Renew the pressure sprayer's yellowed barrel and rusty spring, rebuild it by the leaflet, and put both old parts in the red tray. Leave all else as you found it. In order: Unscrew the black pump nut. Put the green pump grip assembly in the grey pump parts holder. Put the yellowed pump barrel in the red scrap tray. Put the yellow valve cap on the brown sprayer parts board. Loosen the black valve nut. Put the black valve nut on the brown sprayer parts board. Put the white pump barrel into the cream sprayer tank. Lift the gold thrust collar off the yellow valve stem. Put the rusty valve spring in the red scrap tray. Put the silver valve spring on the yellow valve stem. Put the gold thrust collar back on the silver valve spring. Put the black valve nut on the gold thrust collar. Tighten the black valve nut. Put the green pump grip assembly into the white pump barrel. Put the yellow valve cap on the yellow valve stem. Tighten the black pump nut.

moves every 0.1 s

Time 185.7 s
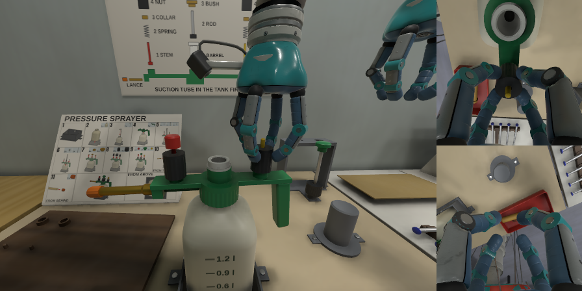C517 R575495311500600500532500405029t500479623i521500623m500521623r479500623e610439247 L520515300500600500425500566027t500520624i521500624m500479624r480500624e453438312 E522517

L499500499500545500500t500490495i484500492m500517492r515500492
L499499499500552500500t500488494i482500491m500519491r517500491e498509505
L499499499499554500500t500491496i486500494m500516493r514500494
L499499499499555500500t500490495i485500493m500517492r516500492
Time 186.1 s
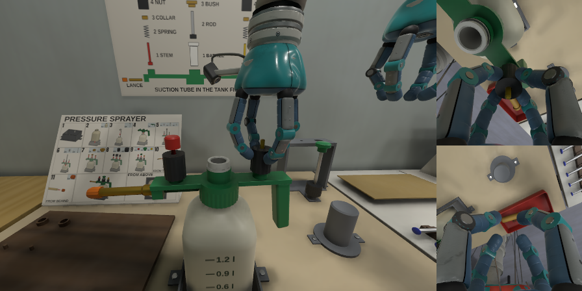C517 R575495311500600500532500405029t500479623i521500623m500521623r479500623e610439247 L520516300499600500487500599025t500519623i519500623m500480623r481500623e452442314 E522517

L499499499500554500500t500489495i484500492m500518491r517500491
L499499499500554499500t500488494i482500491m500520490r519500490
L499499499500554499500t500487494i481500491
L499499500500554500500e499508503
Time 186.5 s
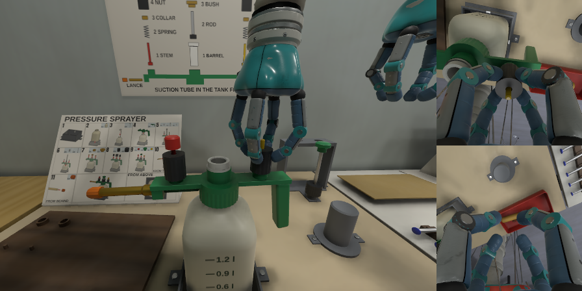C517 R575495311500600500532500405029t500479623i521500623m500521623r479500623e610439247 L520516300500600500563500578024t500519623i519500623m500481623r481500623e451447316 E522517

L499499499500553500500
L499499499500554500500
L499499500499554500500
L499499500499554500500
